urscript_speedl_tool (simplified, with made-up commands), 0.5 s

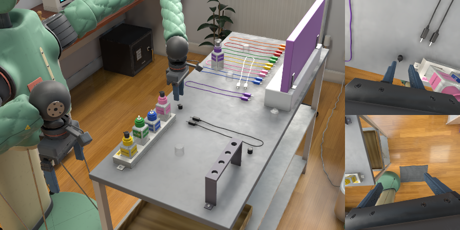R -289 711 783, 0 100 0, -32 0 -95, 110. L -16 927 1448, 0 100 0, -42 0 -91, 33. Base. Camera 998, -3 58 82, 100 4 0

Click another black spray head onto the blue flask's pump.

right: speedl(in_tool([0.000, 0.000, 0.000, 0.00, 0.00, 0.00]), a=5)
right: rq_move(0)
left: speedl(in_tool([0.000, -0.014, 0.057, 0.00, 0.01, -0.01]), a=5)
left: rq_move(178)
set_base([0.000, 0.000, 0.000])
